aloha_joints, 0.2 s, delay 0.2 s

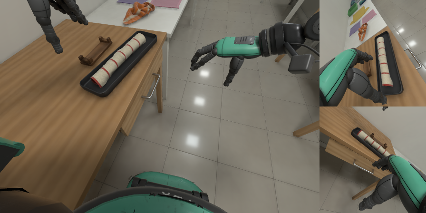R joints 64 55 -50 114 99 -60 -28, 463 -70 972, 6 25 -97, 24 94 25, 96, tips 15 -12 123, 21 102 125, 4 106 126, -13 107 122, -28 104 102. L joints 59 95 -20 135 86 -79 44, 411 294 1100, 8 -1 -100, -100 0 -8, 96, tips 15 12 123, 21 -102 126, 4 -106 125, -12 -107 122, -28 -104 102. Torso joints 222. Base. Head 11 49. Camera 139 16 1258, 53 13 -84, 20 -98 -3
[1.023, 1.657, -0.341, 2.354, 1.500, -1.370, 0.769, 1.00, 0.015, 0.012, 0.123, 0.021, -0.102, 0.126, 0.004, -0.106, 0.125, -0.012, -0.107, 0.122, -0.028, -0.104, 0.102, 1.117, 0.957, -0.881, 1.997, 1.721, -1.041, -0.486, 1.00, 0.015, -0.012, 0.123, 0.021, 0.102, 0.125, 0.004, 0.106, 0.126, -0.013, 0.107, 0.122, -0.028, 0.104, 0.102, 0.222, 0.000, 0.000, 0.000, 0.200, 0.850]

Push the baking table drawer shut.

done
